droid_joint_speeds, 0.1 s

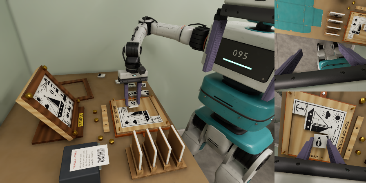R joints 97 72 -105 122 89 -77 -28, 375 -294 919, 3 9 -100, 97 -22 1, 47. L joints 143 28 -104 96 138 -98 66, 358 105 1237, 0 0 -100, 0 -100 0, 128. Torso joints 388. Base. Camera 708 259 1391, -46 -71 -53, -85 52 5

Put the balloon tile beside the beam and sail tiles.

[-0.09, 0.08, 0.11, 0.09, -0.07, 0.01, -1.97, 0.71, 0.00, 0.00, 0.00, 0.01, 0.00, 0.00, 0.00, 0.00, 0.000, 0.000, 0.000, 0.00]
